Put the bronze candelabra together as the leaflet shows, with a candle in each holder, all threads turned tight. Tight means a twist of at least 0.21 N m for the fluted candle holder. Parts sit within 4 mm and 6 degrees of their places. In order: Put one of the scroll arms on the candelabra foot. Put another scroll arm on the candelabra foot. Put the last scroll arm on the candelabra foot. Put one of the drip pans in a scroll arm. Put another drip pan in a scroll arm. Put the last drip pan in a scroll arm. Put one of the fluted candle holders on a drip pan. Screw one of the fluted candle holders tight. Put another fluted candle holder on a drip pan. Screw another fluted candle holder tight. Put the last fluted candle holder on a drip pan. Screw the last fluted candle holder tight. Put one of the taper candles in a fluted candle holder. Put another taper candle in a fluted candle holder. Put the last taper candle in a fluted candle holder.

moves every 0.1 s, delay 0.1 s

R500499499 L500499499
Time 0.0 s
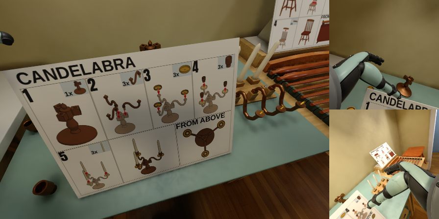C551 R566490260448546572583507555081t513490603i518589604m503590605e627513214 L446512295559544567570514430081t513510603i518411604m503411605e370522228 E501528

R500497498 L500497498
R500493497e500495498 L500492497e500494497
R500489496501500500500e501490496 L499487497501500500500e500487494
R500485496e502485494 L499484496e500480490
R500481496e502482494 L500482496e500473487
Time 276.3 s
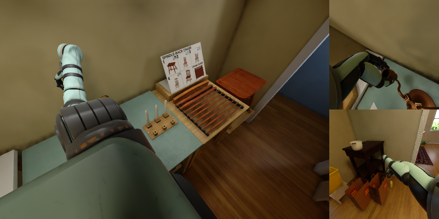C550 R662611130556567549566500425000t554581567i519568588m504570594e550596125 L374613385500600498596501527023t513480604i520445605m505444605e422591325 E554550

L535518526
L537521528e519501516
L537523527e518498516
L533523524
L526523519t500485496
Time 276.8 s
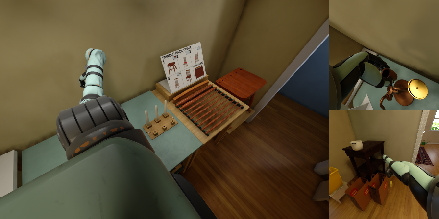C550 R662611130556567549566500425000t554581567i519568588m504570594e549596124 L393626399499600497596501527023t513480604i520445605m505444605e432592334 E554550

L516523511
L506521504
L502512501
hold
L500498499
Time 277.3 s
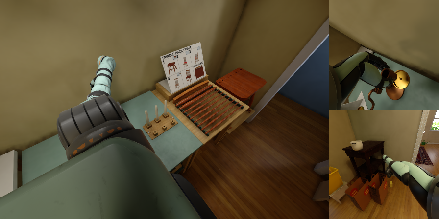C550 R662611130556567549566500425000t554581567i519568588m504570594e549596124 L397636402500600497596501527023t512480604i520445605m505444605e435591336 E554550

L500498499
L501499500
L501506501498500500500
L500512502497500499500t502485496
L500512502498500499500
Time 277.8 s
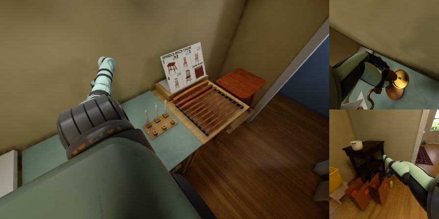C550 R662612130556567549566500425000t554581567i519568588m504570594e549596124 L397639402501600495596501527023t512480604i520445605m505444605e436590338 E554550

L500509501
L500504500
hold
hold
hold
hold
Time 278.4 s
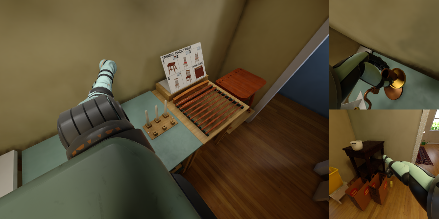C550 R662611130556567549566500425000t554581567i519568588m504570594e549596124 L397642402501600494596501527023t512480604i520445605m505444605e437589339 E554550

L501499500
L501500500
L501501500
L501501500
L501501499t503485496i498509498m500507497
L501502499
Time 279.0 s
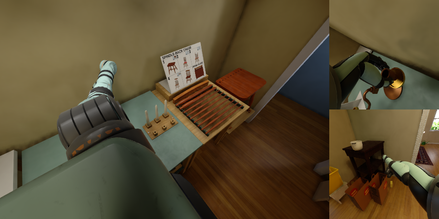C550 R662611130556567549566500425000t554581567i519568588m504570594e549596124 L397643402501600495596501527023t512480604i520445605m505444605e437589339 E554550

L500504500
L500503500
hold
hold
L501499500501520500500
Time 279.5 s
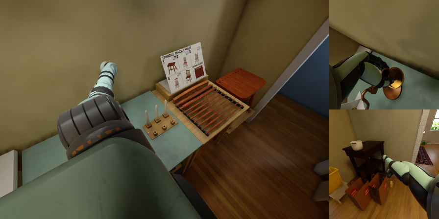C550 R662612130556567549566500425000t554581567i519568588m504570594e549596124 L397645402501600495596501527023t514480604i520445606m506444605e438589339 E554550

L502499500503540500500t501486497i499508498m500505498e463528452
L502499499503548499500t501487497
L501499498501552498500t500488497i499507498
L501499499500554498500m500505499
L501499500499555498500t500489498
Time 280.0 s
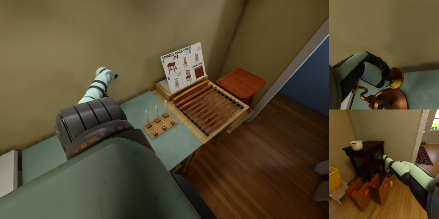C550 R662612130556567549566500425000t554581567i519568588m504570594e549596124 L398645402499600498587500450023t514480604i520444606m506444605e417594316 E554550

L501499500499555498500t499489498
L501500499500554497500
L500500499500553497500
L499499499500552498500
L498499500500551499500
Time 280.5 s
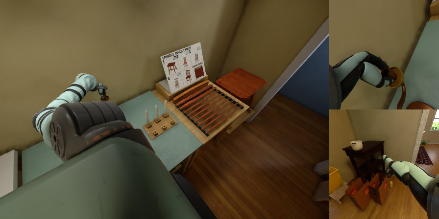C550 R662612130556567549566500425000t554581567i519568588m504570594e549596124 L398645402499600496503496400023t514479605i520444606m506443605e407585311 E554550

L498500501500550499500
L501499501501540498500
L503499500501520498500
L502499500500506500500
hold
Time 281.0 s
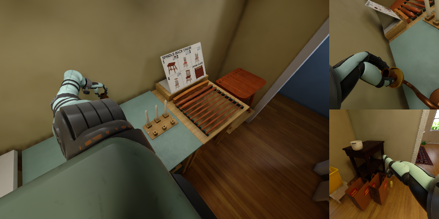C550 R662612130556567549566500425000t554581567i519568588m504570594e549596124 L398645402500600498441498419023t514480605i520445606m506444605e415583324 E554550

hold
Lt500494499i500504499m500502499
Lt500499500i500501500m500501500
Lt500501500i500499500m500499500
Lt500501500i500498500m500498500
Lt500502500i500498500m500497500
Lt500503500i500497500m500497500
Lt500505500i500494500m500496500
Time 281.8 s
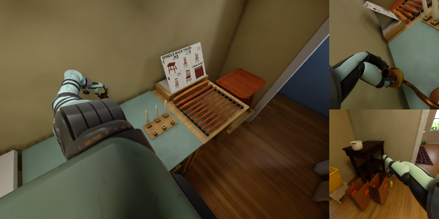C550 R662612130556567549566500425000t554581567i519568588m504570594e549596124 L398645402499600498441498420029t514483605i520442606m506440606e415583325 E554550

Lt499502500
hold
Lt499499500i500499500m499499500
L500499500499491500500
L499499500499471501500
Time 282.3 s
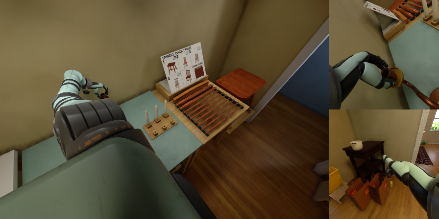C550 R662612130556567549566500425000t554581567i519568588m504570594e549596124 L397645402499600497445497416035t513485605i520437606m505437606e414584323 E554550

L500498500500457502500
L502498499502453501500e478496468
L504499499502453500500i500501499e491504480
L504499500501450501500e504514491
L502498502501446502500
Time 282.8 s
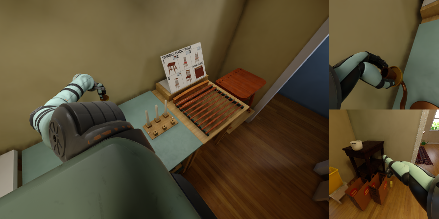C550 R662611130556567549566500425000t554581567i519568588m504570594e550596125 L398645402500600496530497405035t513485605i520438605m505437606e407586310 E554550

L501499502501445502500
L500499501501445502500
L500499501500444503500
L501499501499444502500
L502499501499446502500
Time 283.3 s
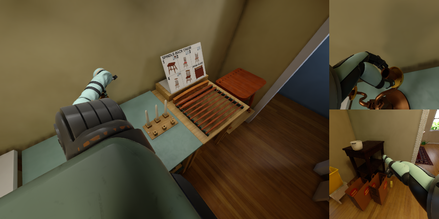C550 R662611130556567549566500425000t554581567i519568588m504570594e549596124 L397645402500600499598499479035t513485605i520438605m505437606e424596323 E554550

L502499500499447502500
L503499499499463502500
L503499498498485501500
hold
hold
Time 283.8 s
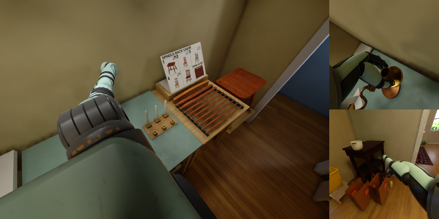C550 R662611129556567549566500425000t554581567i519568588m504570594e549596124 L397645402499600497595501533034t513485605i520438605m505437606e438589339 E554550

hold
L501498500
Lt500494499i500503500m500504499
Lt500493499i500504500m500505499
Lm500505500
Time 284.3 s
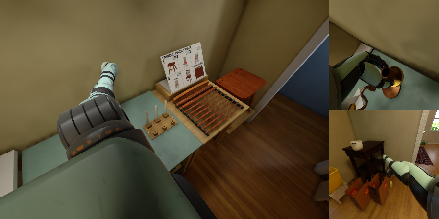C550 R662611130556567549566500425000t554581567i519568588m504570594e549596124 L397645402499600497595501532028t513481604i520440605m505440605e438589339 E554550

Lt500496500i500499500m500504500
Lt500499500i499500500m501500500
Lt501495499i499503500m500501499
Lt501493498m500503498
Lt500495499m500502499
L500499500500507500500t500495499i500504499m500504499
L499498501500528500500
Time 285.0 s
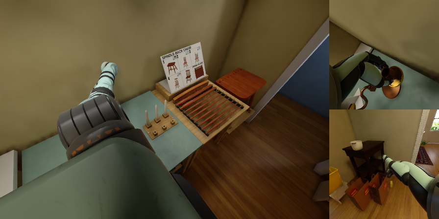C550 R662611130556567549566500425000t554581567i519568588m504570594e549596124 L397645402499600497596502528025t513479604i520441605m505441605e437591337 E554550

L499498501500547499500t501494499e458520453
L499498499500554498500t501493498
L500499498500556498500t501491498m500504499
L500499499500556498500
L501499500499556498500t499491498
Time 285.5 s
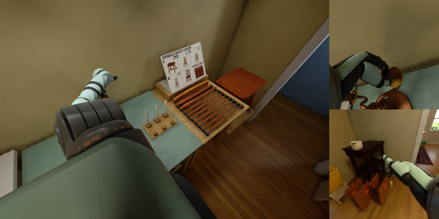C550 R662611130556567549566500425000t554581567i519568588m504570594e549596124 L397645402499600498576500436024t514478604i520442605m505442605e414592314 E554550

L501499500499556498500t498492498
L500499500500555497500
L499499501500551497500
L498499501500548498500
L499499501500546499500
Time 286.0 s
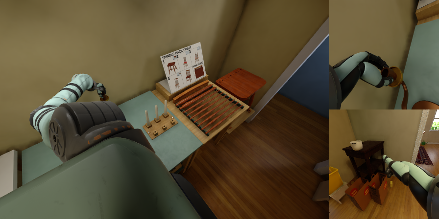C550 R662611130556567549566500425000t554581567i519568588m504570594e549596124 L397645402499600497487496401024t514478604i520442605m505441605e407584312 E554550

L499499502500546499500
L501499502500537498500
L502499501500518498500
L502498501500505500500
hold
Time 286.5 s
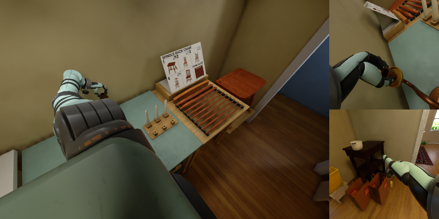C550 R662611130556567549566500425000t554581567i519568588m504570594e549596124 L397645402499600498440498420024t514479604i520442605m505442605e415582325 E554550

hold
L501499501t499495499i500501500m500502499
Lt500499500i500501500m500501500
Lt500501500i500499500m500499500
Lt500502500i500498500m500498500
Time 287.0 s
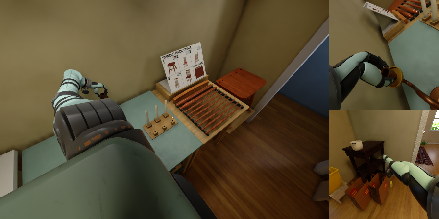C550 R662611130556567549566500425000t554581567i519568588m504570594e549596124 L397645402499600498440498420026t514480604i520442605m505442605e416582326 E554550

Lt500502500i500497500m500497500
Lt500502500i500497500m500497500
hold
hold
L501499500500491500500t499501500
L500498500500472501500t499501500
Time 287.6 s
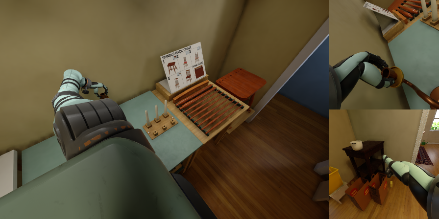C550 R662611130556567549566500425000t554581567i519568588m504570594e549596124 L397645402499600498441498419032t514482604i520438605m505438605e414583323 E554550

L500498500500459501500t499501500i500499500
L502498499501454501500t499501500
L503498499501453501500e489499480
L504499500502451501500e505519488
L502499502502447501500e516526500
